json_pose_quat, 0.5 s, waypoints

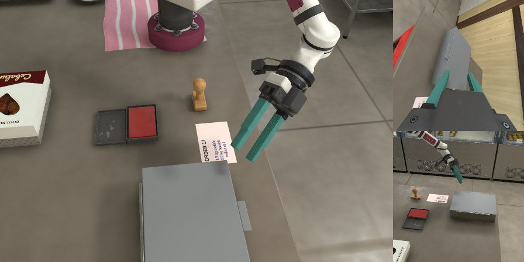R 358 469 136, 85 -4 -52, 48 -34 81, 45. Camera 766 674 659, -54 -42 -73, -62 79 0
{"arm": {"position": [0.358, 0.469, 0.136], "rotation": [0.295, 0.722, 0.490, 0.390], "gripper": 0.045}}

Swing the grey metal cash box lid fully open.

{"arm": {"position": [0.365, 0.523, 0.108], "rotation": [0.334, 0.627, 0.551, 0.438]}}
